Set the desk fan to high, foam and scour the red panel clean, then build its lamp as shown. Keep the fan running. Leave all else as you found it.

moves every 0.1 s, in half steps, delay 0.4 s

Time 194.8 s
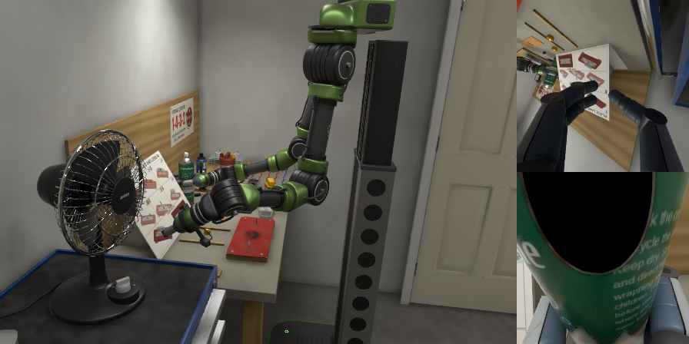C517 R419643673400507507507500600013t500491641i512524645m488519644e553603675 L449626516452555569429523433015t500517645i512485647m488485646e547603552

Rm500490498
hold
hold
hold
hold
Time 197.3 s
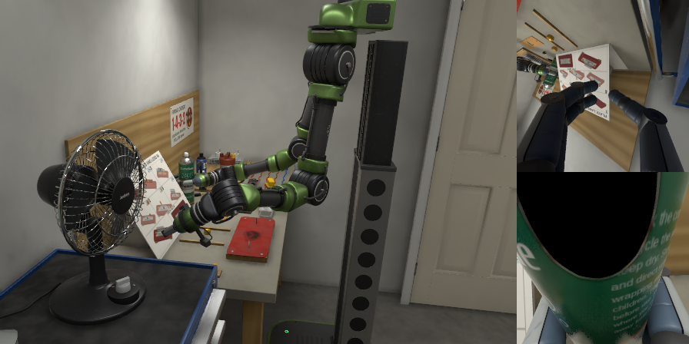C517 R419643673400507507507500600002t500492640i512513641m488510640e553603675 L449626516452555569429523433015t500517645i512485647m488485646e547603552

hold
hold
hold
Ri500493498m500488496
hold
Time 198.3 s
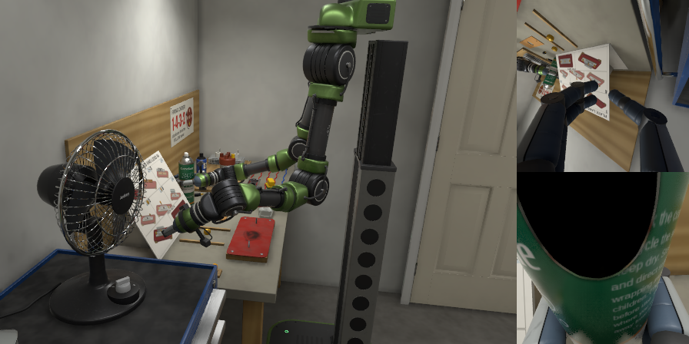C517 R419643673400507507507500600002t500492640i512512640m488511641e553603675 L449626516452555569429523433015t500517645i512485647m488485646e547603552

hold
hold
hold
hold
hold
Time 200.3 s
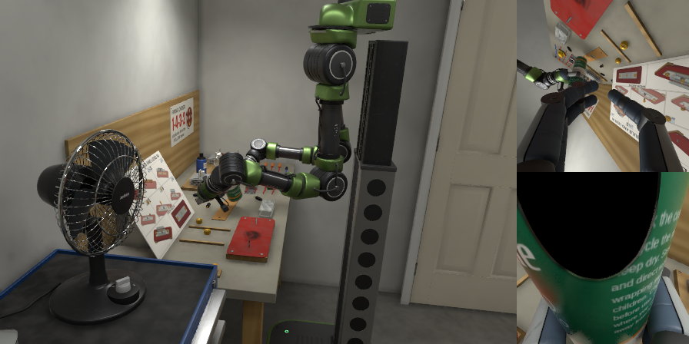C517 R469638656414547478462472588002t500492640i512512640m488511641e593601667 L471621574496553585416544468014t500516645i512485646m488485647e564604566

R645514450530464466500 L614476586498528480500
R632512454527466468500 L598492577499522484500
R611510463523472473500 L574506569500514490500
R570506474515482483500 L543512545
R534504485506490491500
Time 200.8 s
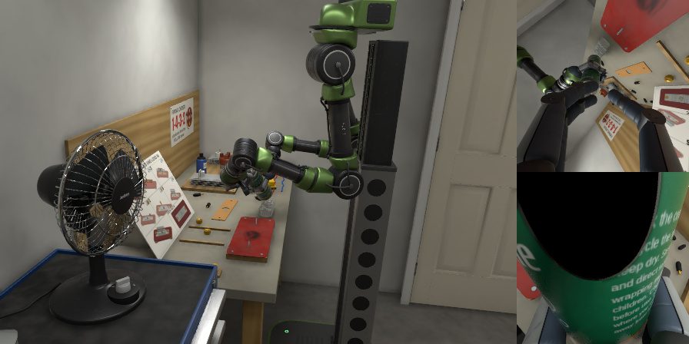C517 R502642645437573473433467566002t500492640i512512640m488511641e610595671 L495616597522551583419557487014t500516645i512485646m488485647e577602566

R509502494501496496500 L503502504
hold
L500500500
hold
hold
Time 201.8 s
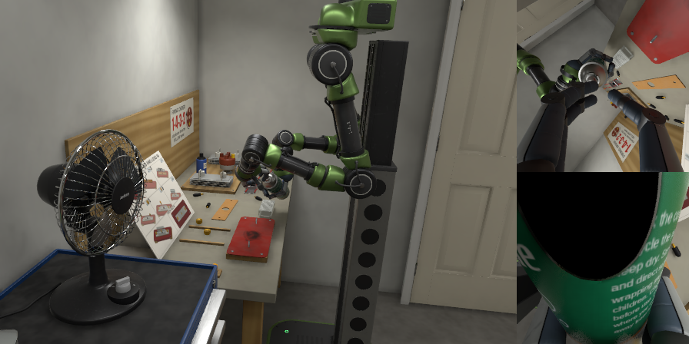C517 R520645638453584474419471551002t500492640i512512640m488511641e615592684 L508617608532550580421561493014t500516645i512485646m488485647e587599561

hold
hold
hold
hold
Rm500487495
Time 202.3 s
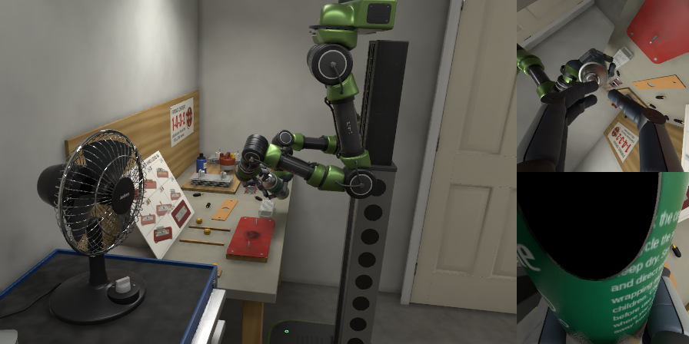C517 R520645638453584474419471551003t500492640i512513641m488512642e615592684 L508617608532550580421561493014t500516645i512485646m488485647e587599561

hold
hold
Rm500489497
hold
hold
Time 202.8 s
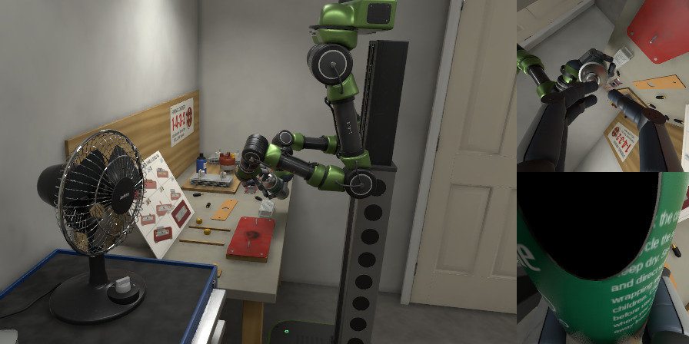C517 R520645638453584474419471551002t500492640i512513641m488511641e615592684 L508617608532550580421561493014t500516645i512485646m488485647e587599561

hold
hold
hold
hold
hold
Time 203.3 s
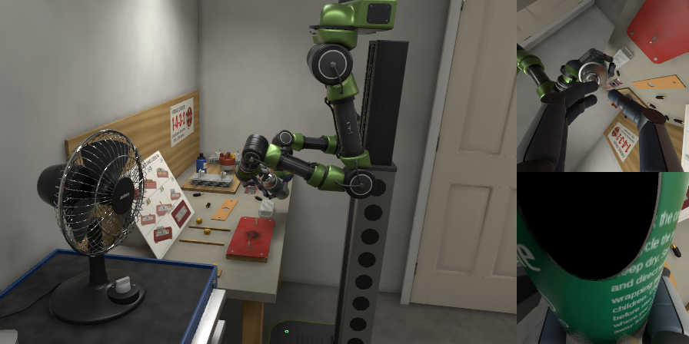C517 R520645638453584474419471551002t500492640i512513641m488511641e615592684 L508617608532550580421561493014t500516645i512485646m488485647e587599561

L505504515
L512508530498500502500
L515514536
L514514530
L511514526
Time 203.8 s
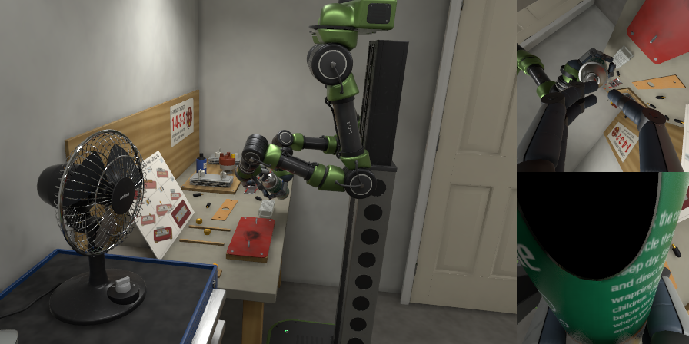C517 R520645638453584474419471551002t500492640i512513641m488511641e615592684 L508617608532550580421561493014t500516645i512485646m488485647e587599561

L511514524
Ri500491497 L508514523
L508514521
Li500495502
R499496496504500497500 L506506509i500494503
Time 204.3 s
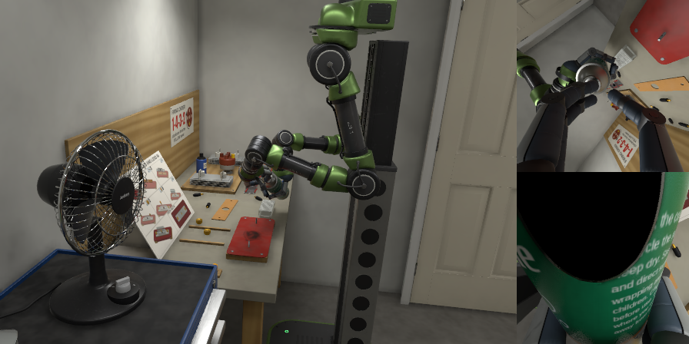C517 R520645638453584474419471551002t500492640i512513641m488511641e615592684 L510620615532551580421561493013t500516645i512487646m488485647e590598557

Li500492503
L504500501i500491504m500498501
L498492490500500500500m500497501
L493484475i500490504
L487476462i500491503
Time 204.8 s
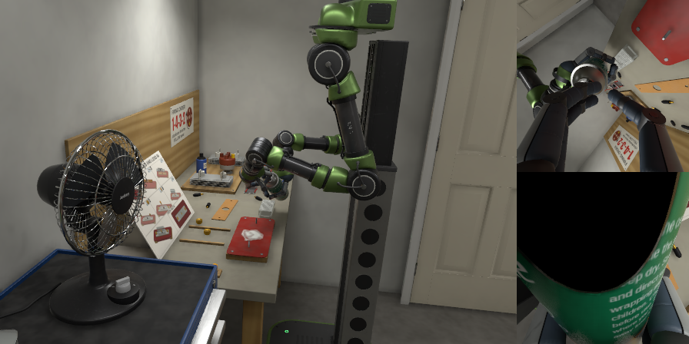C517 R520645638453584473419471551002t500492640i512512640m488511641e616591683 L511622617532551580421561493011t500516645i512490645m488486646e590598554

L484472458i500492502m500499500
L488478468i500497500m500501500
Li500503498
Li500505498
Ri500493498 Li500505499
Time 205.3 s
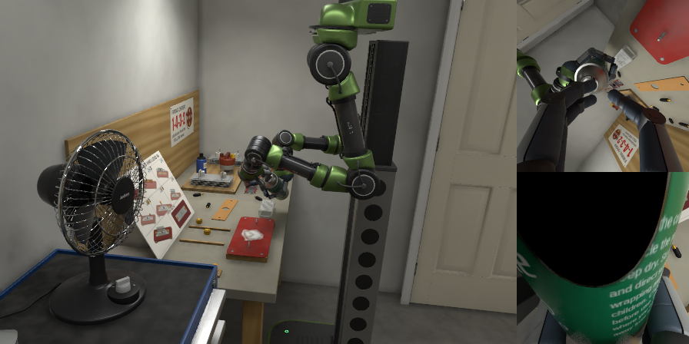C517 R520645638453584473419471551002t500492640i512512640m488511641e615592684 L510619613532551580421561493016t500516645i512481649m488484647e589598557

Li500503499
hold
hold
hold
L500502498
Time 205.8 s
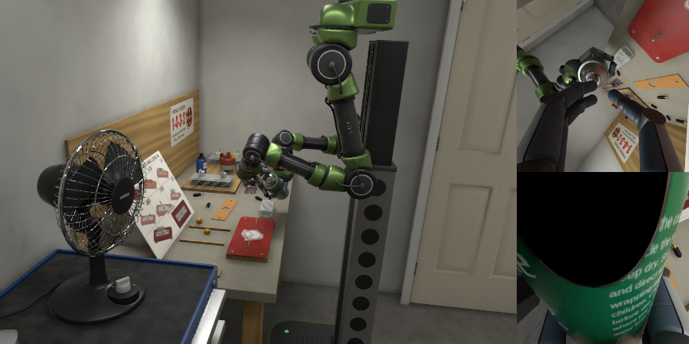C517 R520645638453585474419471551002t500492640i512512640m488511641e615592684 L508617610532551580421561493015t500516645i512484647m488485647e588599560

hold
hold
hold
hold
hold
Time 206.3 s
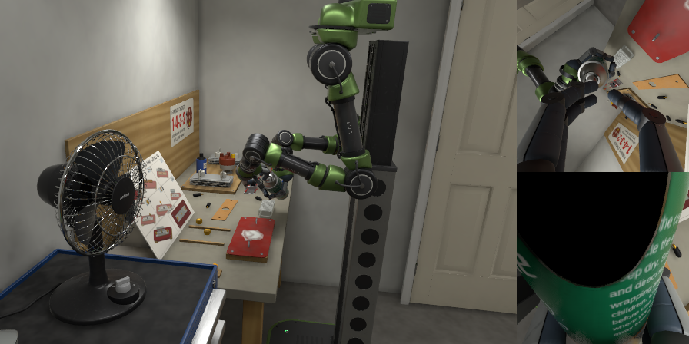C517 R520645638453585474419471551002t500492640i512511640m488511641e614592684 L508617610532551580421561493014t500516645i512485646m488485647e588599560

hold
hold
hold
hold
hold
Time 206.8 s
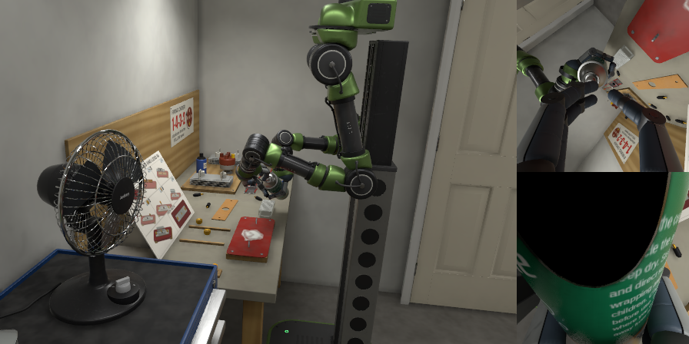C517 R520645638453585474419471551002t500492640i512511640m488511641e614592684 L508617610532551580421561493014t500516645i512485646m488485647e588599560

hold
hold
hold
hold
Ri500494499
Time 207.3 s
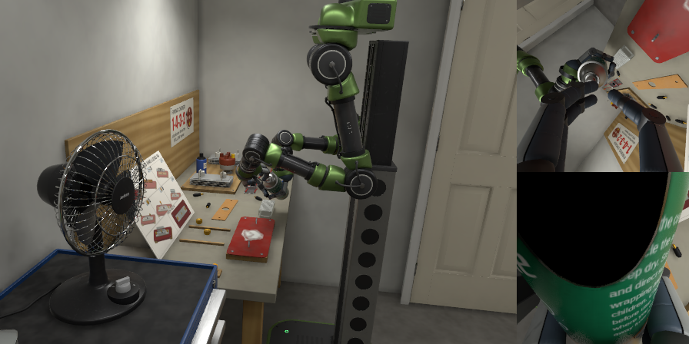C517 R520645638453585474419471551002t500492640i512511640m488511641e614592684 L508617610532551580421561493014t500516645i512485646m488485647e588599560

hold
hold
hold
hold
hold
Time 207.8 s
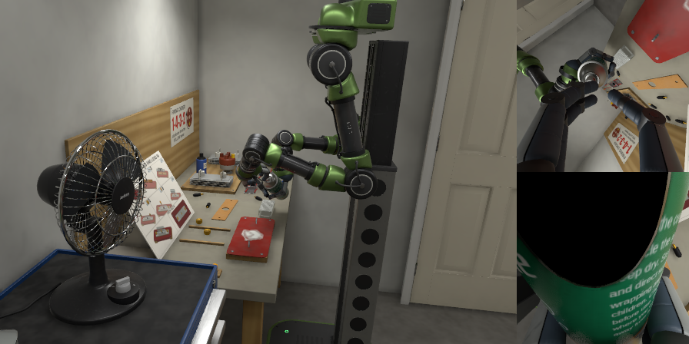C517 R520645638453585474419471551002t500492640i512512640m488511641e615592684 L508617610532551580421561493014t500516645i512485646m488485647e588599560

hold
hold
hold
hold
hold
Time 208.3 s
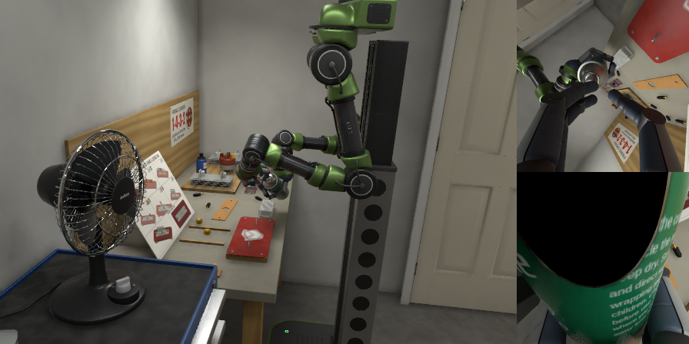C517 R520645638453585474419471551002t500492640i512512640m488511641e615592684 L508617610532551580421561493014t500516645i512485646m488485647e588599560

hold
hold
hold
hold
hold
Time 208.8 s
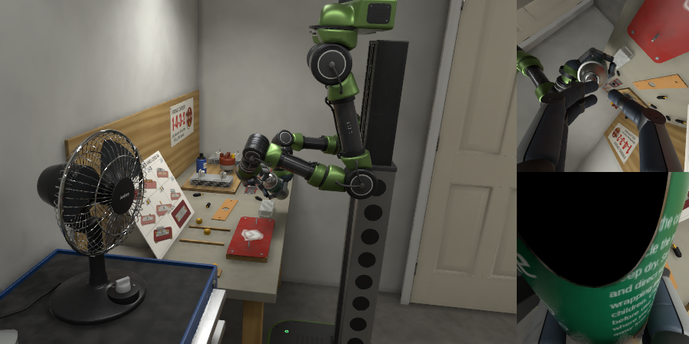C517 R520645638453585474419471551002t500492640i512512640m488511641e614592684 L508617610532551580421561493014t500516645i512485646m488485647e588599560

hold
hold
hold
hold
hold
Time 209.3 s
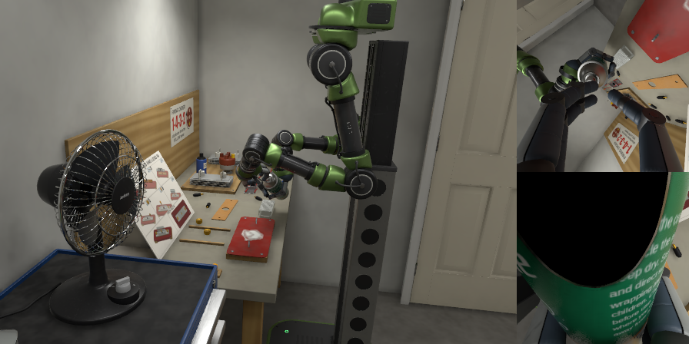C517 R520645638453585474419471551002t500492640i512512640m488511641e614592684 L508617610532551580421561493014t500516645i512485646m488485647e588599560

hold
hold
hold
hold
hold
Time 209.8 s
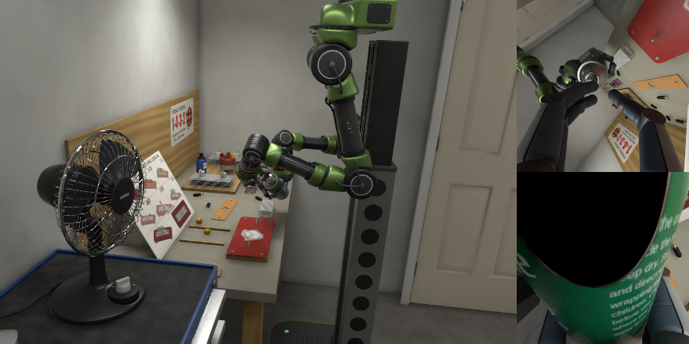C517 R520645638453585474419471551002t500492640i512512640m488511641e614592684 L508617610532551580421561493014t500516645i512485646m488485647e588599560

hold
hold
hold
hold
hold
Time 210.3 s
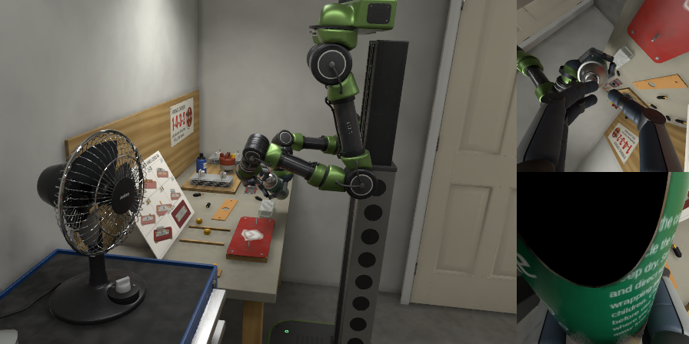C517 R520645638453585474419471551002t500492640i512512640m488511641e615592684 L508617610532551580421561493014t500516645i512485646m488485647e588599560

hold
hold
hold
hold
hold
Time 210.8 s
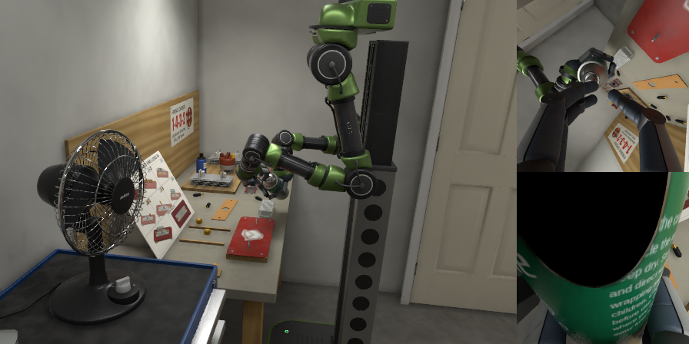C517 R520645638453585474419471551002t500492640i512512640m488511641e614592684 L508617610532551580421561493014t500516645i512485646m488485647e588599560

hold
hold
hold
hold
hold
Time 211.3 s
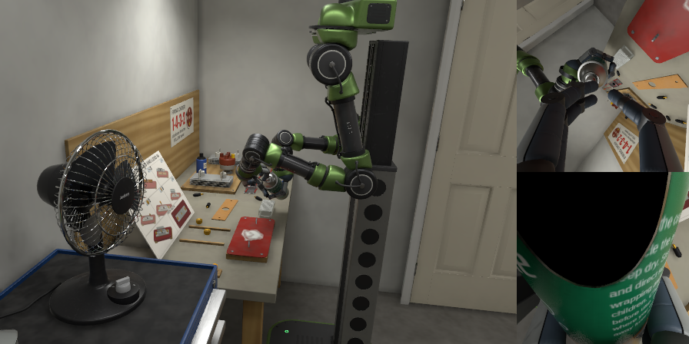C517 R520645638453585474419471551002t500492640i512512640m488511641e614592684 L508617610532551580421561493014t500516645i512485646m488485647e588599560

hold
hold
hold
hold
hold
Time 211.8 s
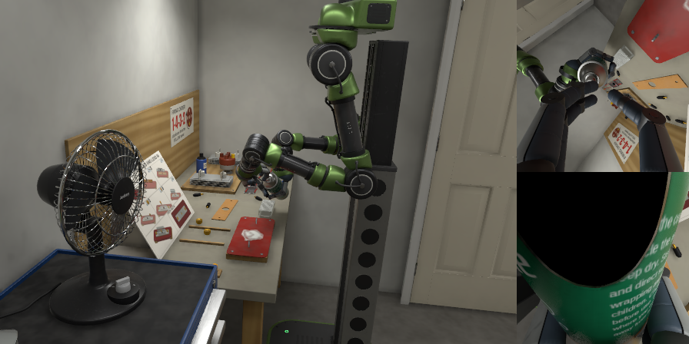C517 R520645638453585474419471551002t500492640i512512640m488511641e614592684 L508617610532551580421561493014t500516645i512485646m488485647e588599560

hold
hold
hold
hold
hold
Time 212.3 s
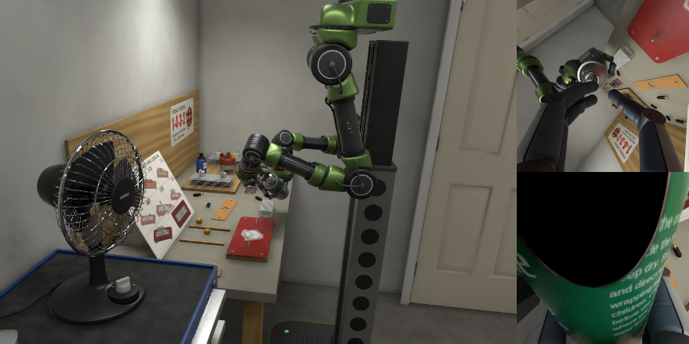C517 R520645638453585474419471551002t500492640i512512640m488511641e614592684 L508617610532551580421561493014t500516645i512485646m488485647e588599560

hold
hold
hold
hold
hold
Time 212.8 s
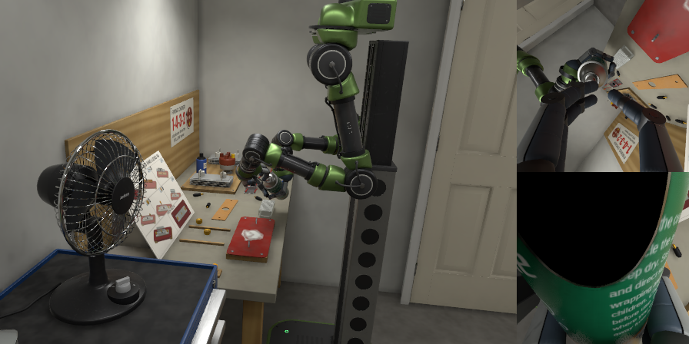C517 R520645638453585474419471551002t500492640i512512640m488511641e615592684 L508617610532551580421561493014t500516645i512485646m488485647e588599560

hold
hold
hold
hold
hold
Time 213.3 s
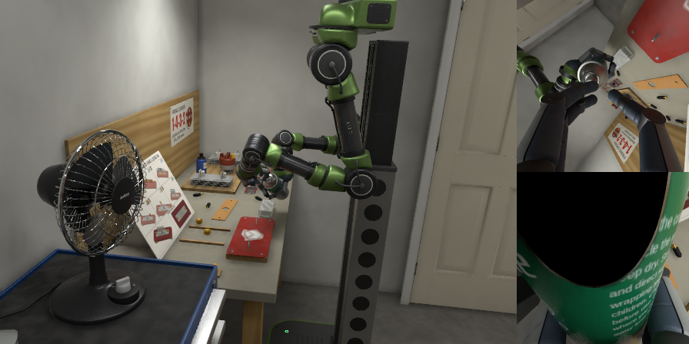C517 R520645638453585474419471551002t500492640i512512640m488511641e615592684 L508617610532551580421561493014t500516645i512485646m488485647e588599560

hold
hold
hold
hold
hold
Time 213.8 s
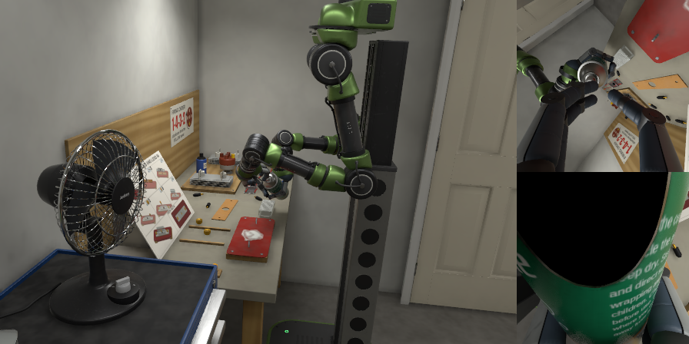C517 R520645638453585474419471551002t500492640i512512640m488511641e614592684 L508617610532551580421561493014t500516645i512485646m488485647e588599560

hold
hold
hold
hold
hold
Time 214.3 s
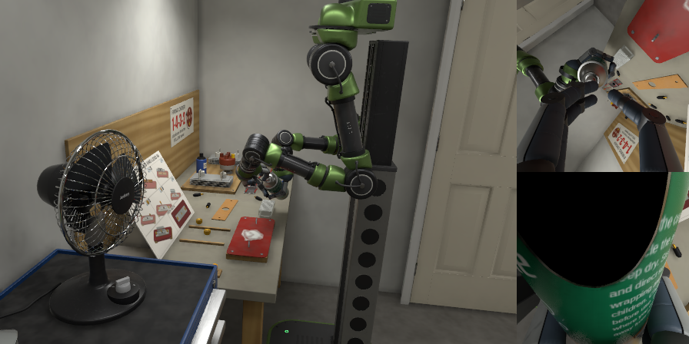C517 R520645638453585474419471551002t500492640i512512640m488511641e614592684 L508617610532551580421561493014t500516645i512485646m488485647e588599560

hold
hold
hold
hold
hold
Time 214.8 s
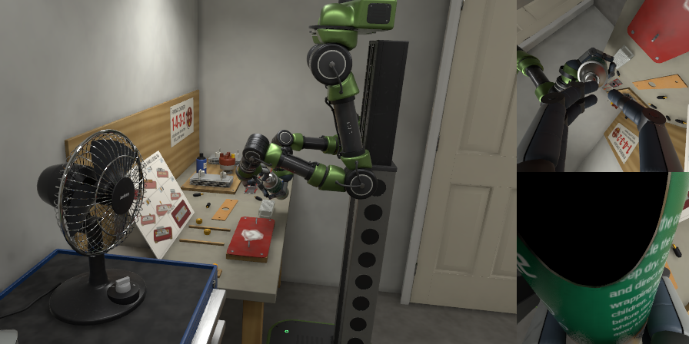C517 R520645638453585474419471551002t500492640i512512640m488511641e614592684 L508617610532551580421561493014t500516645i512485646m488485647e588599560

hold
hold
hold
hold
hold
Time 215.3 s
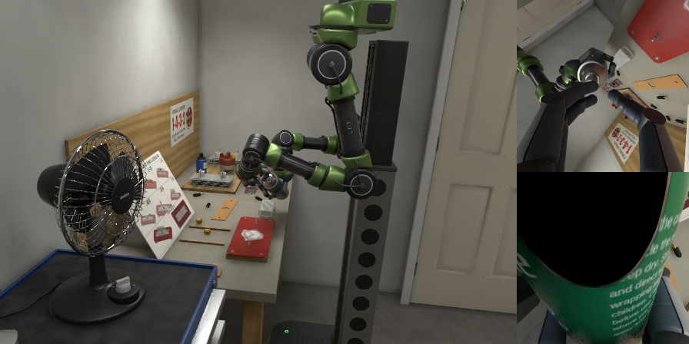C517 R520645638453585474419471551002t500492640i512512640m488511641e614592684 L508617610532551580421561493014t500516645i512485646m488485647e588599560

hold
hold
hold
hold
hold
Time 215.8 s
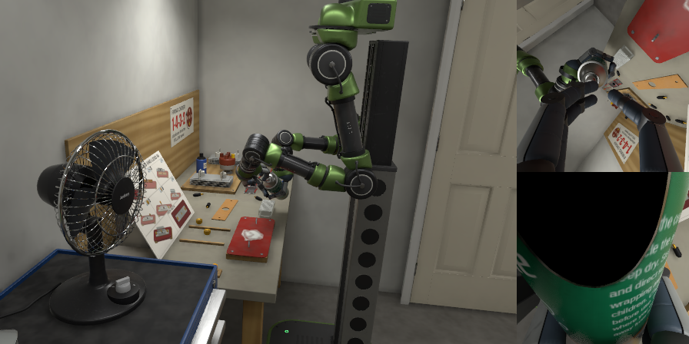C517 R520645638453585474419471551002t500492640i512512640m488511641e615592684 L508617610532551580421561493014t500516645i512485646m488485647e588599560

Ri500493498m500490498
hold
hold
hold
Rm500488497
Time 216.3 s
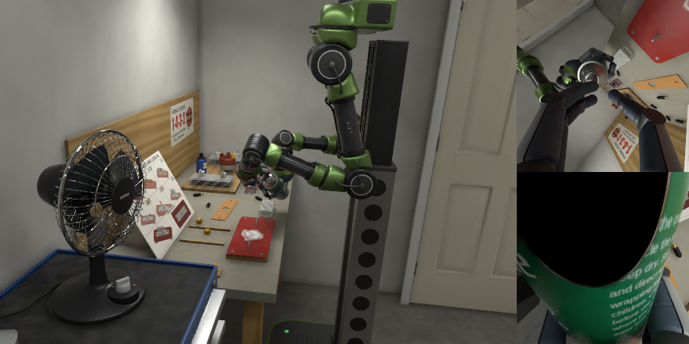C517 R520645638453585474419471551002t500492640i512512640m488511641e615592684 L508617610532551580421561493014t500516645i512485646m488485647e588599560

R498496502500502500500 L497498496t500503500i500497500m500497500
R470494512493508507500 L478494472500494500500t500512500i500488500m500488500
R433490525487516515500 L454490442500484500500t500519500i500480500m500480500
R397488538480524524500 L427498416500472500500t500525500i500475500m500475500
R376486546475530527500 L407510406500464498500t500520500i500480500m500480499
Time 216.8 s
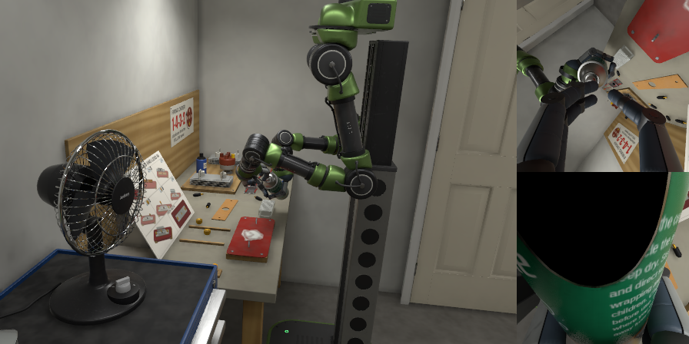C517 R520645638453585474419471551002t500492640i512512640m488512642e614592684 L508617610532551580421561493014t500516645i512485646m488485647e588599560

R369484549473532530500 L396520404500458498500
R367482550473534532500 L394522404500456500500
R367482550473534532500i500494499m500487496 L394524404498456500500m500498500
R369482547471532532500 L395524406498456500500
R369484547471532532500 L395522406498456500500i500499500
